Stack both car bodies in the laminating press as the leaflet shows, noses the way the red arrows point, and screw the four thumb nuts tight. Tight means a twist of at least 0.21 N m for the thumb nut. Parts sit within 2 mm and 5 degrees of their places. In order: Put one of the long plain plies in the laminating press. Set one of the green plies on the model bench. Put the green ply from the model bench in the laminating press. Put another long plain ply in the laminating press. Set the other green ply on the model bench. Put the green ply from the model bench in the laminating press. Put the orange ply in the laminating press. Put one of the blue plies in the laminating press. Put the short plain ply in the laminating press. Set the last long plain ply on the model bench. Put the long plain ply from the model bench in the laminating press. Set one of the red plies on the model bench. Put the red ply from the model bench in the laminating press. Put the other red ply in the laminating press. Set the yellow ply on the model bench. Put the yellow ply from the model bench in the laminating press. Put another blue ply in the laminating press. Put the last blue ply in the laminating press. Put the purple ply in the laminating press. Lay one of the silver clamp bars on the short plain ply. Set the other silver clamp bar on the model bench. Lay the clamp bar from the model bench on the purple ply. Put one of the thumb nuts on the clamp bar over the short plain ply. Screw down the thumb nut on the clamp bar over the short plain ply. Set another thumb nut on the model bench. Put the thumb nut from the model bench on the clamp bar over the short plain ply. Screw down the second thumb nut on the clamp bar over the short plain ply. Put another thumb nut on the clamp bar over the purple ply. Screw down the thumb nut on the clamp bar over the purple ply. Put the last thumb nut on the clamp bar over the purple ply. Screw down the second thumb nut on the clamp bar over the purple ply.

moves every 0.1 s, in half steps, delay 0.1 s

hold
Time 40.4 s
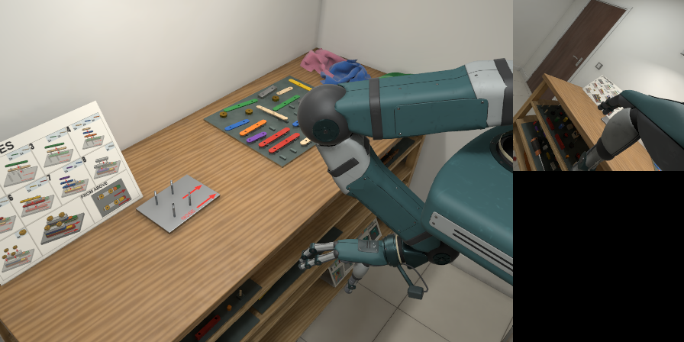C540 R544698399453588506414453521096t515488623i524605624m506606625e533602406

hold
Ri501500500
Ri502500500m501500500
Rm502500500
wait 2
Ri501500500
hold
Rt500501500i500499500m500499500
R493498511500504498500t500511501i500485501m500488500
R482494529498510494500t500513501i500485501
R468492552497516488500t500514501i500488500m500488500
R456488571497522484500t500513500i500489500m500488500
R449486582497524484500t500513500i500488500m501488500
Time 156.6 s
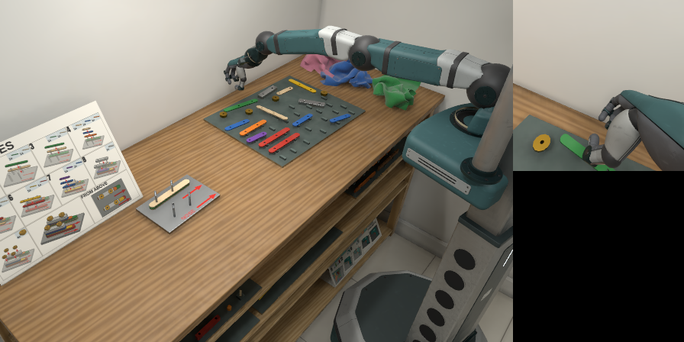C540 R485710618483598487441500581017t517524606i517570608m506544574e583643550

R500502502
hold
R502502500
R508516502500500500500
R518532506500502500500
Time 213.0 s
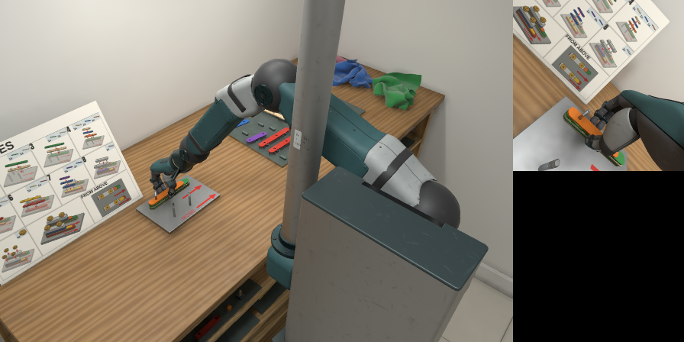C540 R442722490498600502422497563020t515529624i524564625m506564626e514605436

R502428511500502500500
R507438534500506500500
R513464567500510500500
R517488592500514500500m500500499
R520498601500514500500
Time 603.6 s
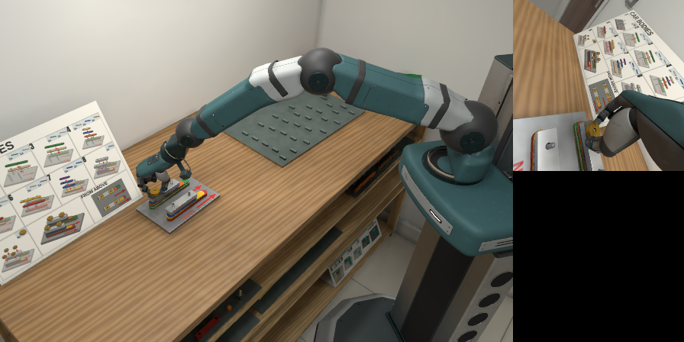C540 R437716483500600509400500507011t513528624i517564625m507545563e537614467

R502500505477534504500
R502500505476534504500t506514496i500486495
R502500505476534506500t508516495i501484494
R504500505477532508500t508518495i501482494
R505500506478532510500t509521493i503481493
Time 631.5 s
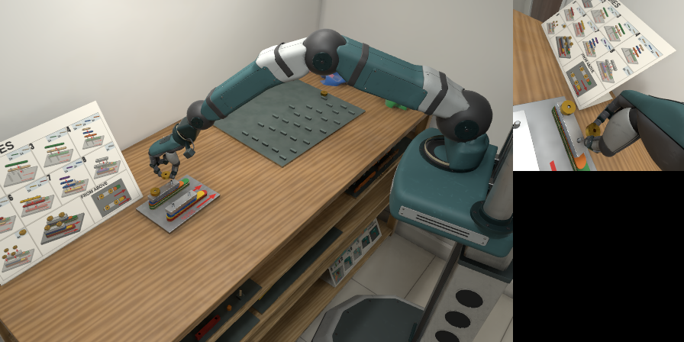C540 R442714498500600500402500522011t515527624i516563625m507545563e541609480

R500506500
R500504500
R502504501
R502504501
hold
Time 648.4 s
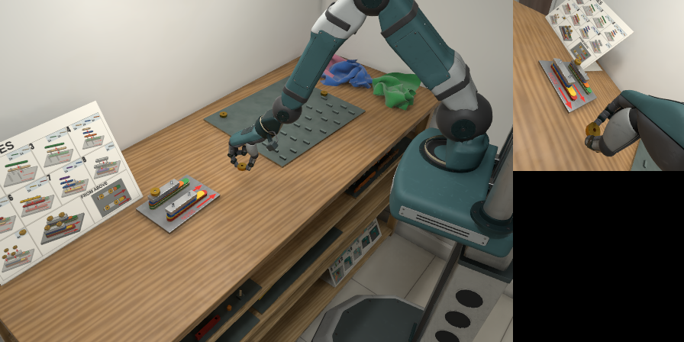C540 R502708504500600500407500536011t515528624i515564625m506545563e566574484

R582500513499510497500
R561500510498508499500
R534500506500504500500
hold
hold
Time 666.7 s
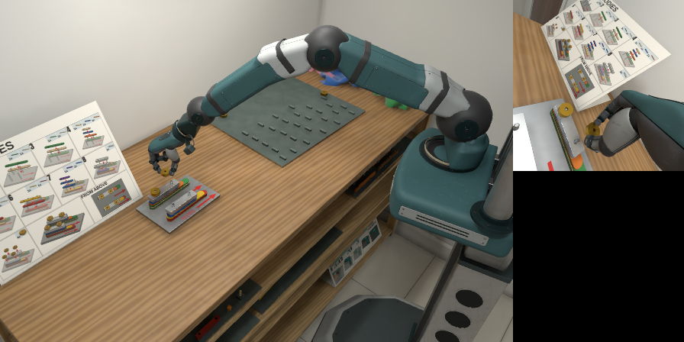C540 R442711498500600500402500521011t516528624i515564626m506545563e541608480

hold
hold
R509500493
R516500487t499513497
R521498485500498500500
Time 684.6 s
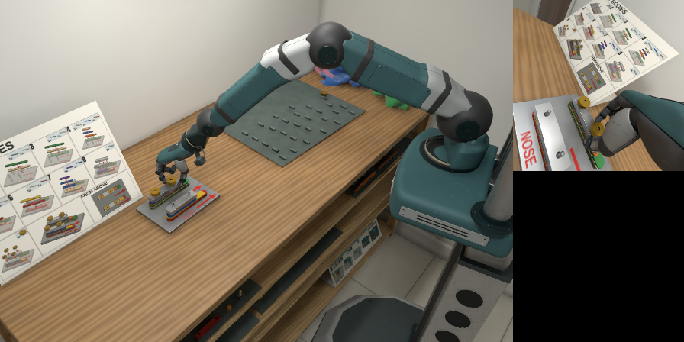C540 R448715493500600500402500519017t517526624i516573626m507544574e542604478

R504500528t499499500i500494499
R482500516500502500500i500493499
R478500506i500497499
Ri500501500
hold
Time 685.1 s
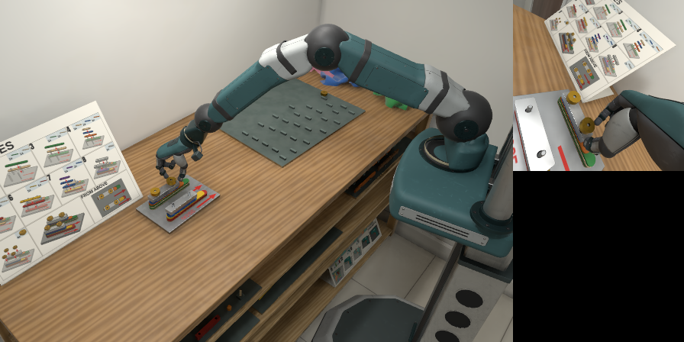C540 R447716499501600500402501522016t516525624i515567625m507544574e542606481

hold
R484500502
R472500504
R481502488500498500500
R495500470500496500500
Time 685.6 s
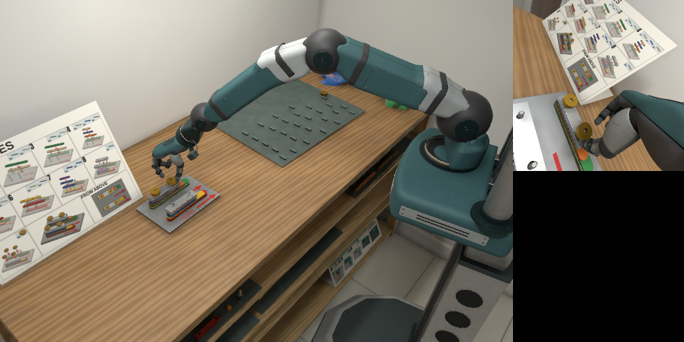C540 R443716498501600500402501521019t512522624i515569625m507544574e541609481

R495498461500494500500
R489498463499494502500t507505500
R514500471t508508500
R544500484t506511499
R538498507500502500500t502505499
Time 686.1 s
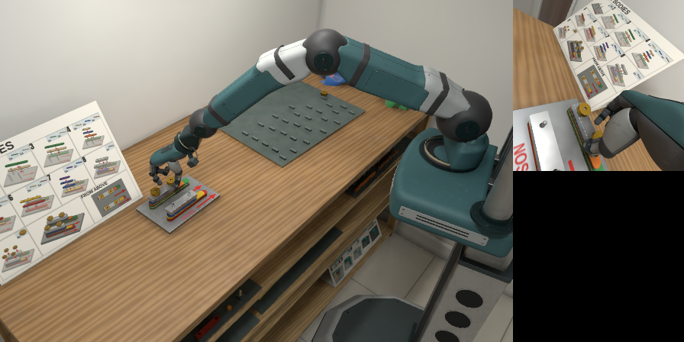C540 R445716491500600500402500518017t516524625i515569625m507544574e541608477

R512498529500504500500t499500500
R507502540501506498500t497498500
R512502540499506497500i499495500
R489500532
R456500516500502500500t500499500i500493499
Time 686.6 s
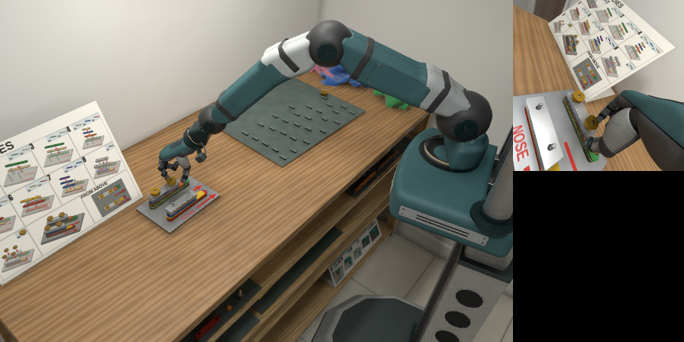C540 R449715497501600500402501522017t515525624i515571626m507544574e543604480

R462502493500498500500i500498499
R487502473500496500500i500501500
R492498462499494502500t503504500
R488498462499494502500t505506500
R512498470t506508500
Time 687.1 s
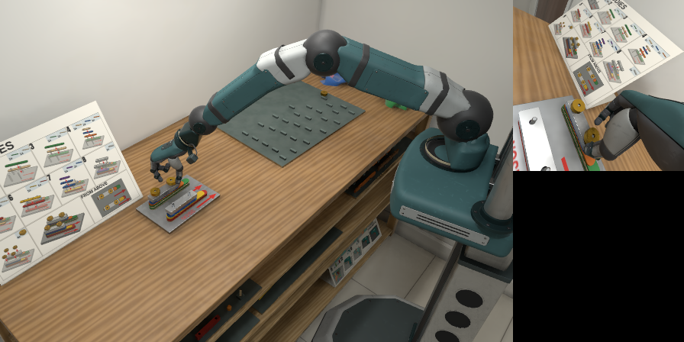C540 R443716494501600500402501519024t511517625i515569625m507544574e540609479

R543500485t505511499
R540498508500502500500t502505499
R514498528500504500500t499500500
R507502540501506498500t498498500
R512502540500506500500i500495499
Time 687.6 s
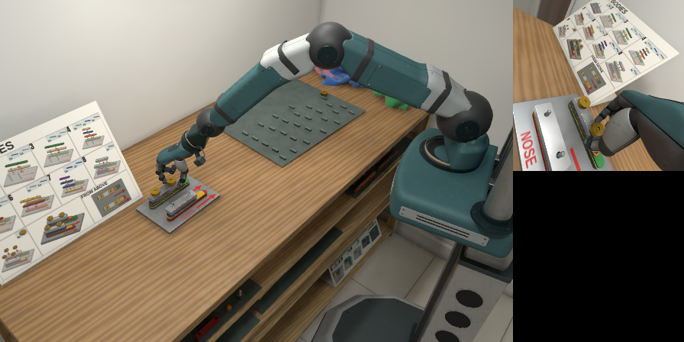C540 R448715495500600500402500520017t516526624i515573626m507544574e542604479

R488500529500504500500i500494499
R456500516t500499500i500493499
R461502494501498498500i500498500
R487500473500496500500i500501500
R494498463499494502500t503504500
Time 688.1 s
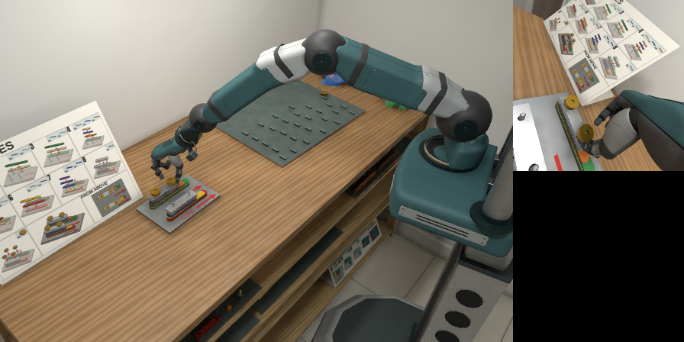C540 R443716498501600500402501521020t511521624i515567625m507544574e541609480

R489498463499494502500t506506500
R512500470t507508499
R544498484t505511499
R538498507500502500500t502505499
R514498528500504500500t499500500
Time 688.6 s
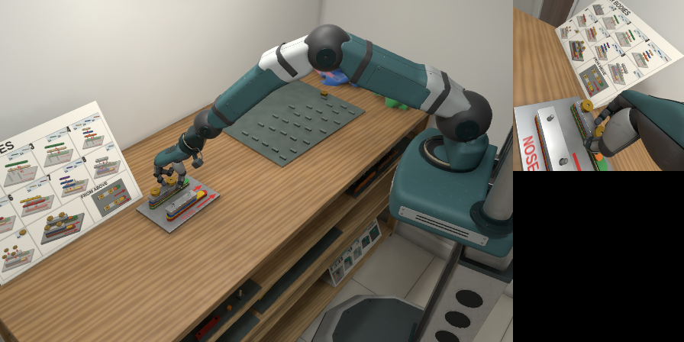C540 R448715491500600500402500518015t517527624i516571626m507544574e542604477

R507502540501506498500t498498501
R512502540499506497500t498498500i499495499
R488500529
R456500516500502500500i500493499
R461502494500498500500i500498500
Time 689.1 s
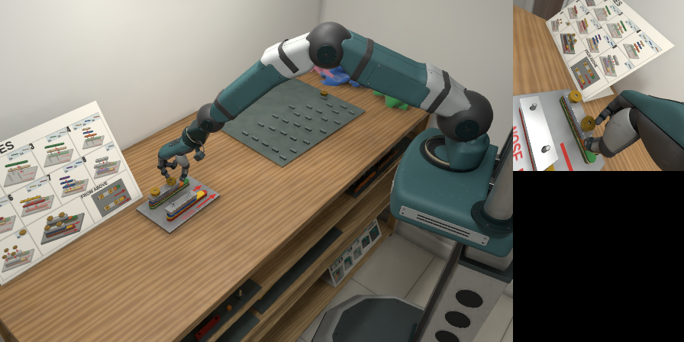C540 R447715498501600500402501522016t515525624i515569625m507544574e542605480

R487500473500496500500i500500501
R494498463499494502500t503504500i500501500
R489500463499494502500t506505500i500501500
R512500470t507508500
R542498483t508511499
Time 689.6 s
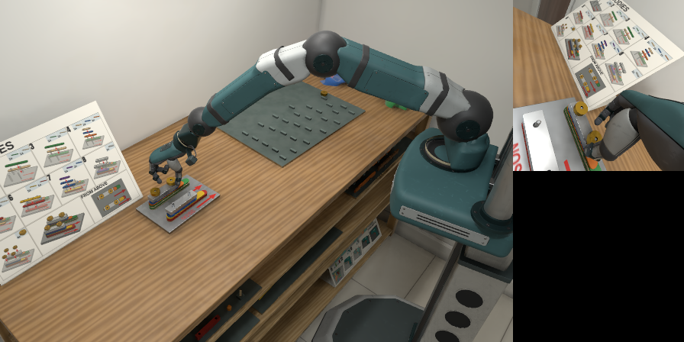C540 R443716492501600500402501518022t513519625i515568625m507544574e540609478

R538498507500502500500t502505499
R514498530500504500500t499500500
R507502540500506500500
R513502542500508500500t499498500i499497499
R488500534i500494499
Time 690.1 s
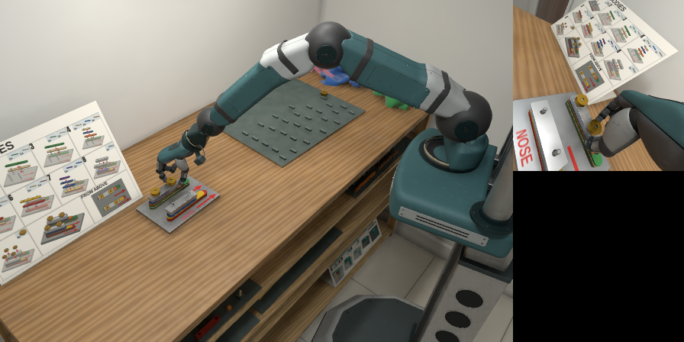C540 R449716496500600500402500521018t516526624i515573626m507544574e543604480

R455498518i500494499
R460502492501498498500i500498500
R488500471500494500500i500501500
R494498463499494502500
R489500463499494502500t506505500
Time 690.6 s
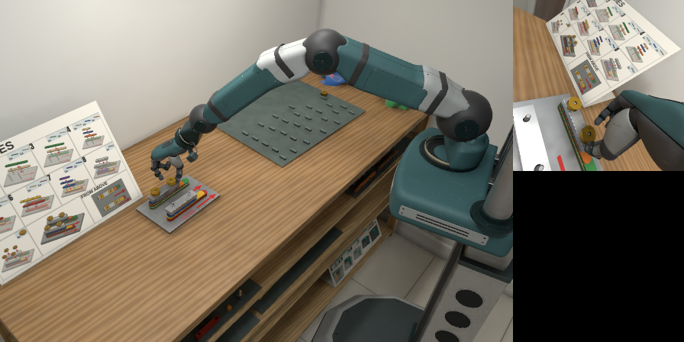C540 R444715496501600500402501520020t509521624i515568625m507544574e541609480

R512500466500496500500t510507500
R542498477t513512500
R538498507500502500500t505507500
R515498532500506500500t499500500
R507502540498508499500
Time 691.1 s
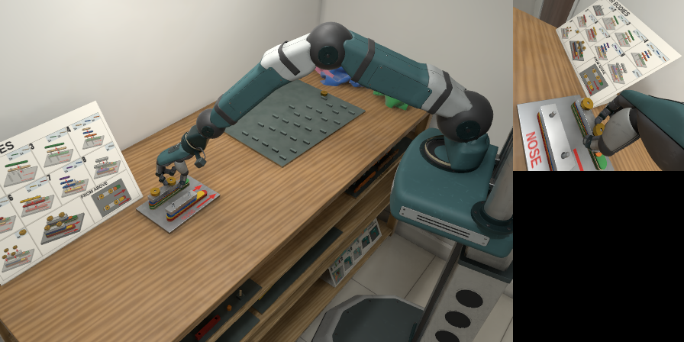C540 R448715491500600500402500518015t518527624i516572625m507544574e542604477

R512502540500508500500i499496500
R488500534500504500500i500494500
R457500519t499499500i500493499
R460502492501498498500i500498500
R486500470500494500500
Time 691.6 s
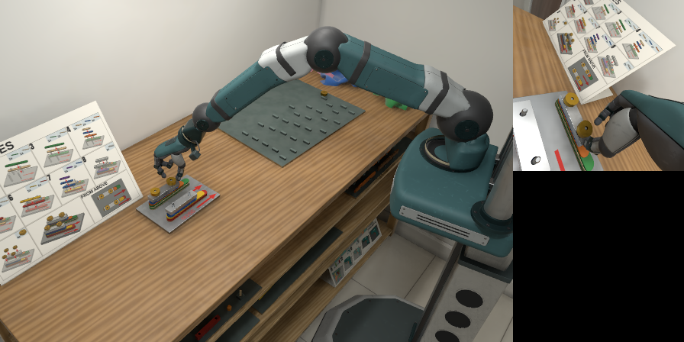C540 R444716498501600500402501522019t513521624i515568625m507544574e541609480

R494496463499494502500t503504500i500501500
R489498463499494502500t506506500
R513500469t509508500
R543500481t508511499
R537498509500502500500t503506499
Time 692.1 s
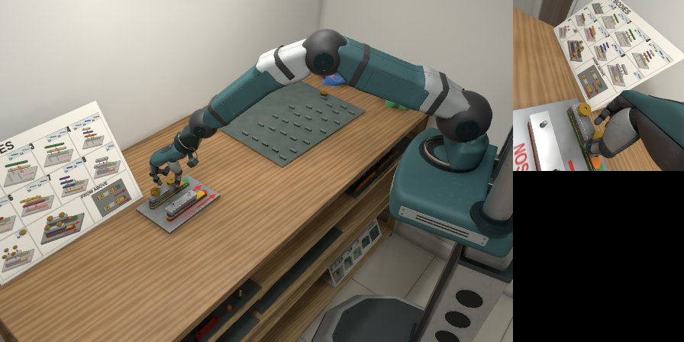C540 R445716491500600500402500518017t516524625i515568625m507544574e541608477

R514498530500504500500t499500500
R508502538501506498500
R513502540498508499500t498498500
R488500534i500494499
R456500516t499499500i500493499
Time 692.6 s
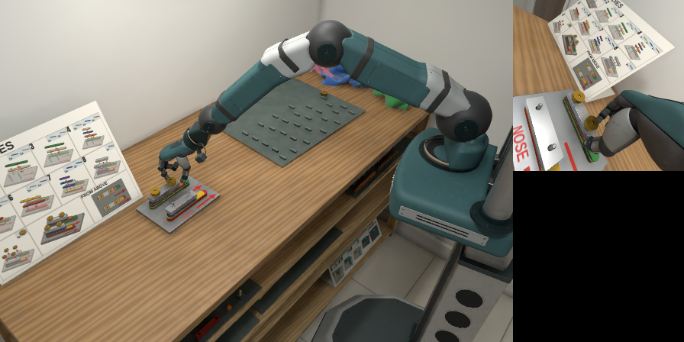C540 R449715498500600500403500522017t516526624i515571626m507544574e543604480

R460502492501496498500i500498500
R489500474500494500500i500501500
R502498470
R501498477499496502500t505506500
R506500492500498500500t507507499
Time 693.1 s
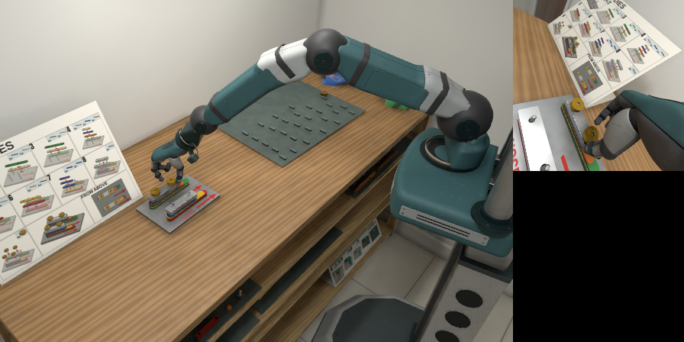C540 R444716495501600500402501520022t510520625i515569625m507544574e541609479

R513498505500502500500t506508499
R514498508t504508499
hold
hold
Rt500502499
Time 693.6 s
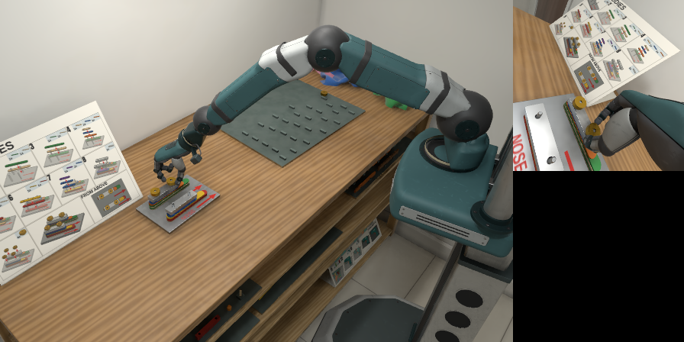C540 R446715495501600500402501520014t518527624i515569625m507544574e541606479

Rt498500500i500496500
Rt498499500
Rt498499500i500496500
Rt498499500i500496500
Rt499502500i500499500
Rt500507499i501494499m500500499
Rt501512497i502490497m500500497
Rt501512497i502488496
Rt500513497i501487496m500500497
R500500500m500500497
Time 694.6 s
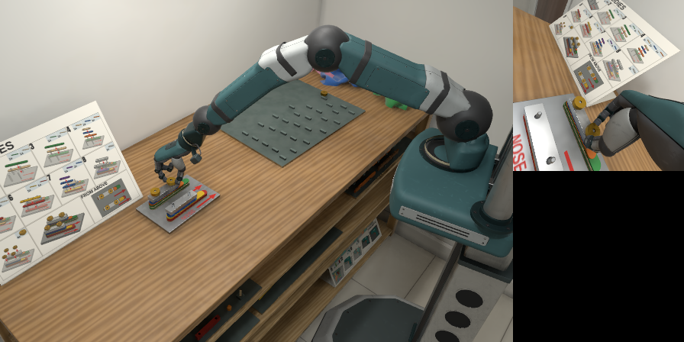C540 R446715495501600500402501520011t516528624i516564625m507544571e541606479

Rm500500497
Rm500500497
hold
Rm500500497
hold
Rm500500497
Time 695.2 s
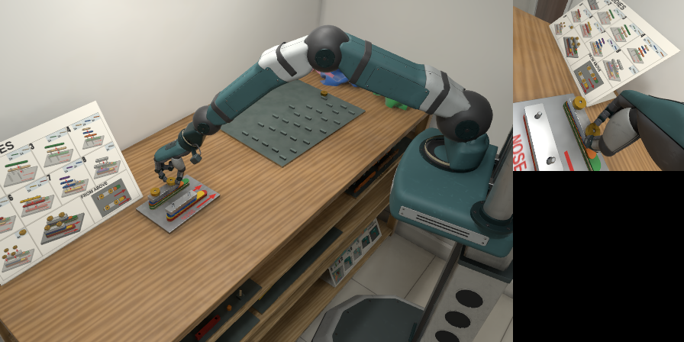C540 R446715495501600500402501520011t516528624i515564625m507544565e541606479

hold
hold
Rm500501499
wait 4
Rt500507498i501493498m500500501
Rt500496500i500504500m500500502
Rt498495500i501505500m500500503
Rt493497500i507503500m500500503
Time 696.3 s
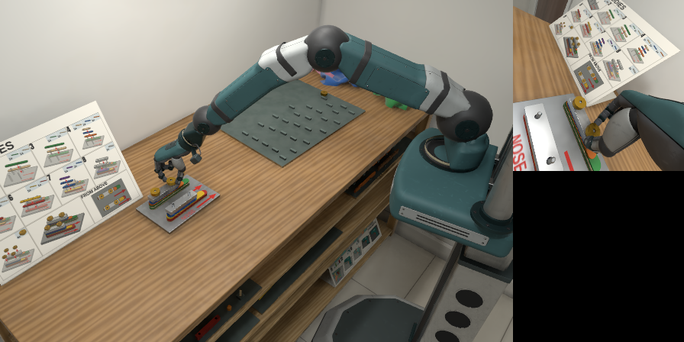C540 R446715495501600500402501520016t516525624i515567625m507545565e541606479

Rt487502500i512498500
Rt485506500i514494500m500500502
Rt490508500i509493500
Rt499510500i502491499
Rt507513499i495488497m500500501
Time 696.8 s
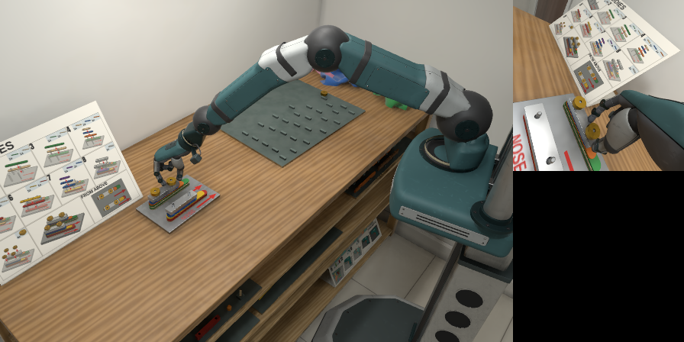C540 R446715495501600500402501520008t499530624i531562625m507545568e541607479

Rt511514498i493486496
Rt512509499i494490497m500500501
Rt512508499
Rt512509498i493490496
Rt512509497i493490495m500500501
Rt513510497i493490495
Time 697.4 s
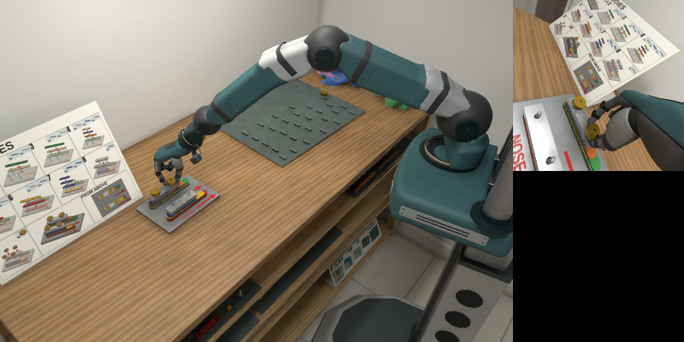C540 R446715495501600500402501520004t503533624i527559625m507545569e541606479

Rt514511496i494489495
Rt515512497i495489496
Ri496488496
Ri497488496
Rt509498500i496502500
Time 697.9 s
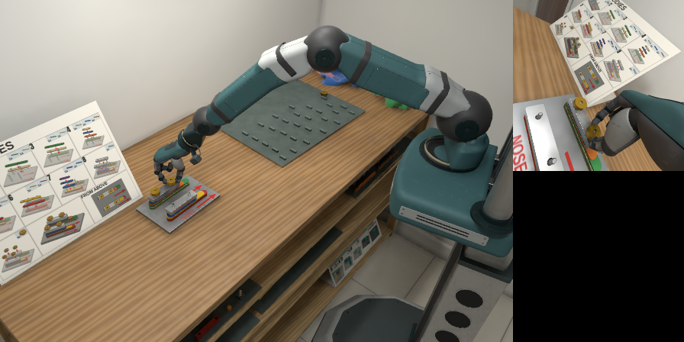C540 R446715494501600500402501520009t507529624i519562625m507545570e541607479

Rt508495500i497505500
Rt507495500i499505500
Rt499498500i504503500
Rt490501500i510499500
Rt485505500i513495500
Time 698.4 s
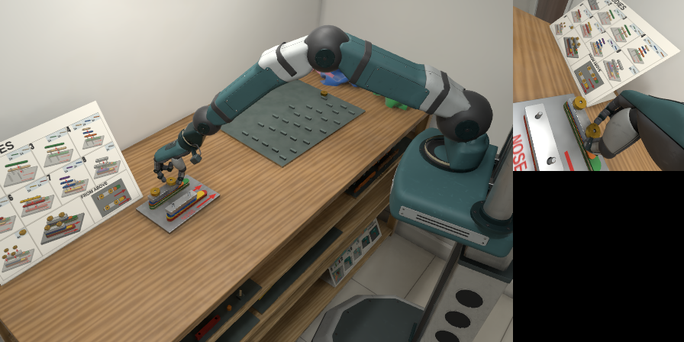C540 R446715495501600500402501520018t513523624i518568625m507545570e541607479

Rt487507500i512493500
Rt495509500i505492499
Rt504512499i497489497
Rt510514498i493486496
Rt512510499
